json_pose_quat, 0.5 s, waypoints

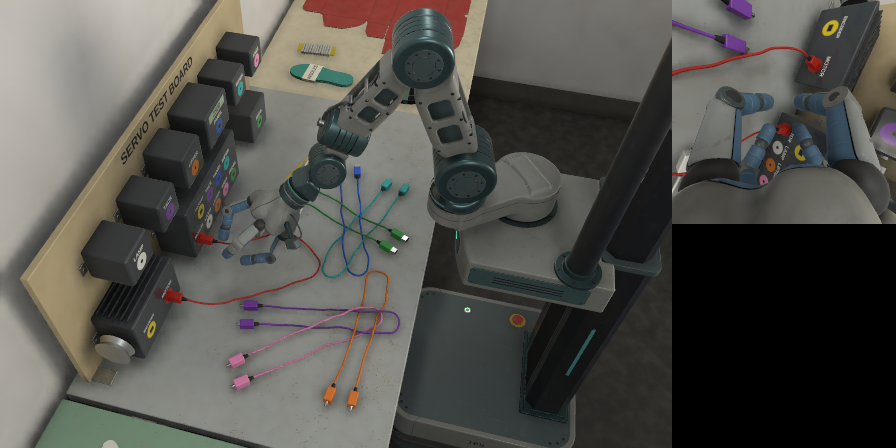R 603 260 921, 63 36 -69, 78 -35 52, 43, tips 0 -31 157, 31 0 157, 0 31 157, -31 0 157. Base. Camera 223 992 1932, 15 -63 -76, -97 -24 1
{"arm": {"position": [0.603, 0.260, 0.921], "rotation": [0.055, 0.724, 0.565, 0.391], "gripper": 0.043, "thumb": [0.000, -0.031, 0.157], "index": [0.031, 0.000, 0.157], "middle": [0.000, 0.031, 0.157], "ring": [-0.031, 0.000, 0.157]}, "base": [0.000, 0.000, 0.000]}

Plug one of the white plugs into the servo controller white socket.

{"arm": {"position": [0.608, 0.140, 0.911], "rotation": [-0.082, 0.511, 0.745, 0.421], "gripper": 0.044, "index": [0.032, 0.000, 0.157]}}
